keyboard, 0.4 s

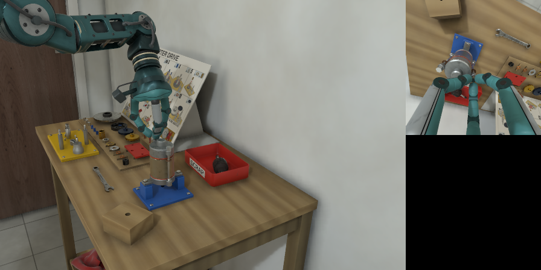R -110 336 809, 5 100 6, -37 -4 93, 8, tips 0 -12 151, 11 6 152, -11 6 152. Base. Camera 494, 1 39 92, 100 -2 0

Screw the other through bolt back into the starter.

> a1 f1 k3 q49 l1 z6 thumb 0 -4 1 index 3 1 0 middle -3 2 0
